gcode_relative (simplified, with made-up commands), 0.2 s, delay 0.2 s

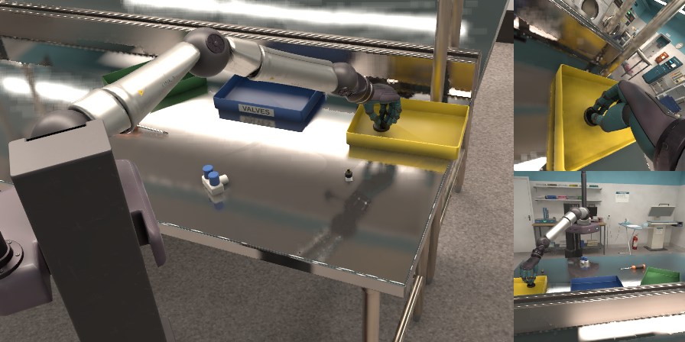R 323 -754 966, 5 -18 -98, 28 -94 19, 3, tips 16 37 124, 22 55 125, 4 54 125, -12 50 122, -28 51 109. Camera -879 -63 1848, 77 -22 -60, -34 -94 -10

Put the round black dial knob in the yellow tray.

G91 G1 X0.0 Y-0.2 Z-0.7 A0.0 B0.0 C0.0 S0.0
